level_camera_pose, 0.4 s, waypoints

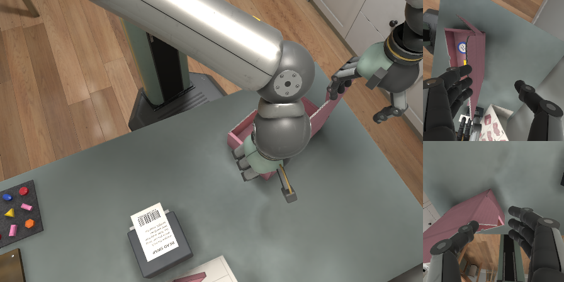R 110 601 240, 8 97 22, -93 15 -35, 50, tips 0 -35 145, 23 33 146, 0 33 147, -23 33 146. L 291 532 331, -1 100 0, 69 1 -73, 72, tips 0 46 145, 23 -44 146, 0 -44 146, -23 -44 146. Base. Camera 835, 0 91 42, 100 0 0
R527650310508597522407515465050t500500500i500500500m500500500r500500500 L573633333499600500569501427072t500500500i500500500m500500500r500500500 B500500500

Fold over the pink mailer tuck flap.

R528651310507597522407515465050t500501500 L569635337500600500568500427072m500501500r500501501
